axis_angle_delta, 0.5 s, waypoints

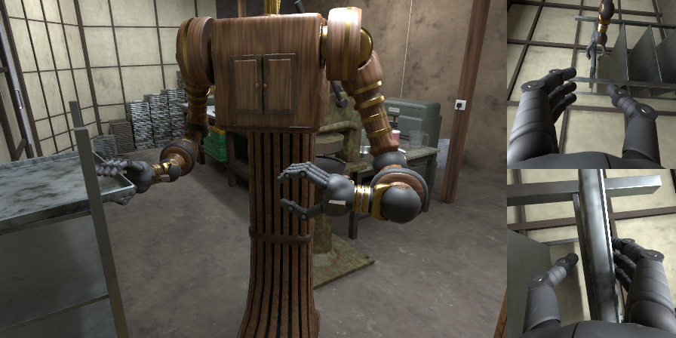R 442 -336 1123, 97 -17 16, -16 3 99, 42, tips 0 -30 144, 23 31 146, 0 30 146, -23 28 146. L 419 119 1138, -7 -100 2, 0 -2 -100, 46, tips 0 32 145, 23 -31 147, 0 -31 146, -23 -31 146. Camera 1093 246 1426, -91 -27 -33, -28 96 -3

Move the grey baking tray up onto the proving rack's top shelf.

right position: 0.1 0.0 0.3; gripper: 4.5; thumb: 0.0 -0.2 0.1; index: 0.0 0.0 0.0; middle: 0.0 0.1 0.0; ring: 0.0 0.2 0.0
left position: 0.0 0.0 0.0; gripper: 4.6; thumb: 0.0 0.0 0.0; index: 0.0 0.1 0.0; middle: 0.0 0.0 0.0; ring: 0.0 0.0 0.0
